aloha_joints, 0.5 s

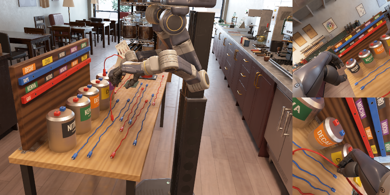R joints -26 -28 8 115 -35 -69 36, 313 -267 199, -10 -35 -93, 96 -28 0, 0, tips 15 40 126, 20 52 126, 3 52 126, -13 47 121, -28 49 109. L joints -4 -27 65 129 90 -91 -58, 284 269 395, 37 -30 -88, -78 41 -47, 26, tips 15 -26 125, 21 -67 125, 4 -68 125, -12 -68 121, -28 -70 109. Torso joints 825. Base. Camera 327 1263 734, -13 -92 -37, -99 12 4
[-0.078, -0.471, 1.141, 2.246, 1.575, -1.582, -1.018, 0.27, 0.015, -0.026, 0.125, 0.021, -0.067, 0.125, 0.004, -0.068, 0.125, -0.012, -0.068, 0.121, -0.028, -0.070, 0.109, -0.462, -0.488, 0.139, 2.012, -0.608, -1.210, 0.634, 0.00, 0.015, 0.040, 0.126, 0.020, 0.052, 0.126, 0.003, 0.052, 0.126, -0.013, 0.047, 0.121, -0.028, 0.049, 0.109, 0.825, 0.000, 0.000, 0.000]

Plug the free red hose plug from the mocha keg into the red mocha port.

[-0.077, -0.471, 1.140, 2.245, 1.575, -1.581, -1.019, 0.28, 0.015, -0.025, 0.125, 0.021, -0.068, 0.125, 0.004, -0.068, 0.125, -0.013, -0.069, 0.121, -0.027, -0.070, 0.109, -0.460, -0.540, 0.253, 1.806, -0.595, -0.934, 0.701, 0.00, 0.017, 0.064, 0.116, 0.019, 0.038, 0.121, 0.004, 0.046, 0.123, -0.013, 0.047, 0.121, -0.028, 0.049, 0.109, 0.826, 0.000, 0.000, 0.000]
